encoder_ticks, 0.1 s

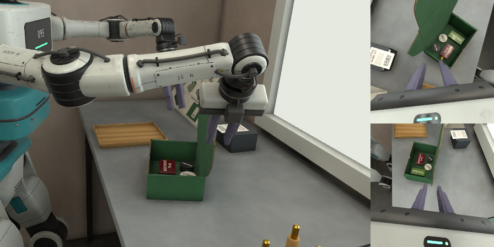R joints 88 31 -64 36 103 -100 -84, 617 -251 228, -1 56 -83, 100 4 1, 30. L joints 87 41 -79 98 89 -76 11, 534 111 184, 22 -33 -92, -72 -69 7, 42. Torso joints 359. Base. Camera 472 -989 536, 8 93 -35, 99 -6 8
3051,2401,1318,2452,3221,906,1094,30,3040,2517,1146,3160,3061,1184,2171,42,359,0,0,2048

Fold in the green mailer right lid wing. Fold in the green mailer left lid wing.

3052,2400,1318,2449,3221,906,1092,30,3035,2553,1211,3050,3182,1147,1818,40,359,0,0,2048
